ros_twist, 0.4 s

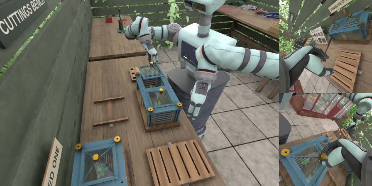R 405 -5 262, 0 -1 -100, -3 100 -1, 15, tips 13 26 104, 20 53 105, 5 53 104. L 470 378 293, 0 0 -100, -71 -70 0, 33, tips 12 -16 104, 20 -62 105, 5 -62 105. Base. Camera 778 579 690, -32 -65 -69, -89 46 -1

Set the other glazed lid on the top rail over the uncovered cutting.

right_twist: {linear: {x: 0.003, y: 0.040, z: -0.062}, angular: {x: 0.00, y: 0.00, z: -0.04}}
right_gripper: {position: 0.000}
right_thumb: {thumb_x: 0.000, thumb_y: 0.000, thumb_z: 0.000}
right_index: {index_x: 0.000, index_y: 0.000, index_z: 0.000}
right_middle: {middle_x: 0.000, middle_y: 0.000, middle_z: 0.000}
left_twist: {linear: {x: 0.000, y: 0.000, z: 0.000}, angular: {x: 0.00, y: 0.00, z: 0.00}}
left_gripper: {position: 0.033}
left_thumb: {thumb_x: 0.000, thumb_y: 0.000, thumb_z: 0.000}
left_index: {index_x: 0.000, index_y: 0.000, index_z: 0.000}
left_middle: {middle_x: 0.000, middle_y: 0.000, middle_z: 0.000}
cmd_vel: {linear: {x: 0.000, y: 0.000}, angular: {z: 0.000}}
